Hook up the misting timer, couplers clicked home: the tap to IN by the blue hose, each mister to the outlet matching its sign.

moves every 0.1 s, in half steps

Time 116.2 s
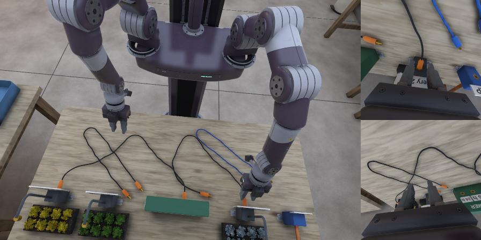C563 R446692327494594466599502486034e448568348 L578706265497592462600500493034e574593320

R601520450498456504500 L513454585502494500500
R611522445496452504500 L515464605504490500500
R613522441496450504500 L517468615504488500500
R612522439498450502500 L517468617504488502500
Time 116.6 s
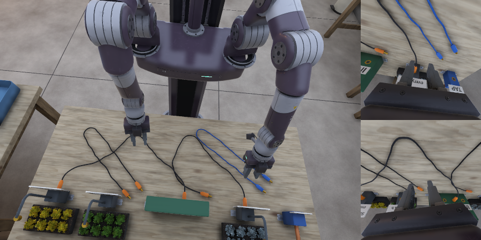C563 R469697314502593464598506520034e466573340 L582698286500593463600500500034e574584337

R612522437496450502500 L515468619504490502500
R610522435496450502500 L515470615504490500500
R610520433496450502500 L513474605504490500500
R608520431494448502500 L512476591504490500500
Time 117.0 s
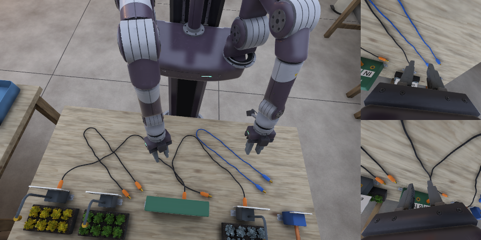C563 R492702300512593465584509553034e481580335 L585692309502593464600501507034e574576357

R606520429494448500500 L508482572504492500500
R606520427494450500500e525522484 L505488552e507472510
R604520427494450500500e524526493 L504494528502498500500e508480496
R600520428494452502500e519530491 L501498512e504492494
